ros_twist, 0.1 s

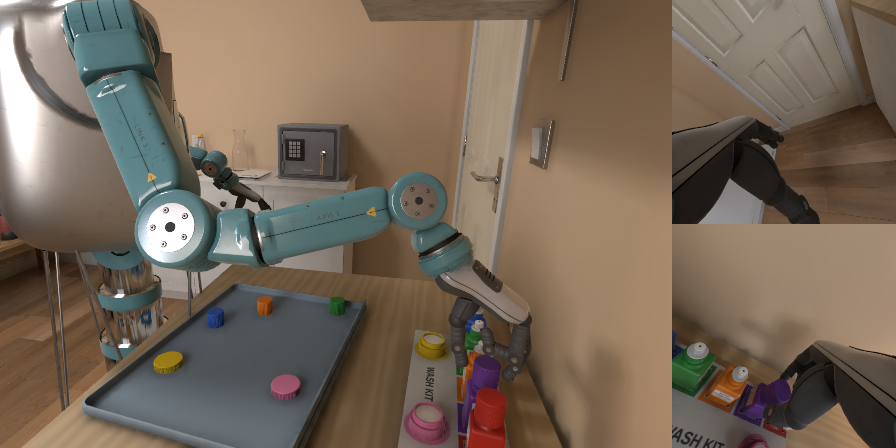R 451 -594 116, -1 0 -100, 65 -76 -1, 24, tips 15 20 124, 15 74 126, 6 43 72. L 336 369 43, 0 0 -100, -100 0 0, 96, tips 15 12 123, 21 -106 124, 4 -106 125. Base. Camera 111 -915 419, 37 89 -28, 93 -38 2

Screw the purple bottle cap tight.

right_twist: {linear: {x: -0.003, y: 0.004, z: -0.003}, angular: {x: 0.00, y: -0.03, z: 1.80}}
right_gripper: {position: 0.024}
right_thumb: {thumb_x: 0.000, thumb_y: 0.000, thumb_z: 0.000}
right_index: {index_x: 0.000, index_y: 0.000, index_z: 0.000}
right_middle: {middle_x: 0.000, middle_y: 0.000, middle_z: 0.000}
left_twist: {linear: {x: 0.000, y: 0.000, z: 0.000}, angular: {x: 0.00, y: 0.00, z: 0.00}}
left_gripper: {position: 0.096}
left_thumb: {thumb_x: 0.000, thumb_y: 0.000, thumb_z: 0.000}
left_index: {index_x: 0.000, index_y: 0.000, index_z: 0.000}
left_middle: {middle_x: 0.000, middle_y: 0.000, middle_z: 0.000}
cmd_vel: {linear: {x: 0.000, y: 0.000}, angular: {z: 0.00}}
